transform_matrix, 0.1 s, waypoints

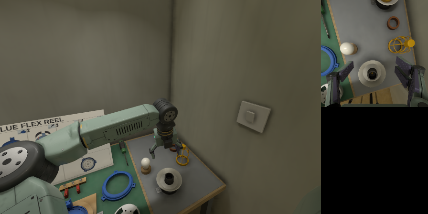R 566 -340 130, 16 -18 -97, -41 -91 10, 103. Base. Camera 230 -56 534, 74 -56 -37, -60 -80 0
matrix: 0.898 -0.408 0.163 0.566 -0.380 -0.908 -0.179 -0.340 0.221 0.099 -0.970 0.130; gripper: 0.103
base: 0.000 0.000 0.000

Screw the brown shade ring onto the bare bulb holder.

matrix: 0.932 -0.332 0.146 0.608 -0.310 -0.938 -0.153 -0.369 0.188 0.097 -0.977 0.130; gripper: 0.099
base: 0.000 -0.001 0.000
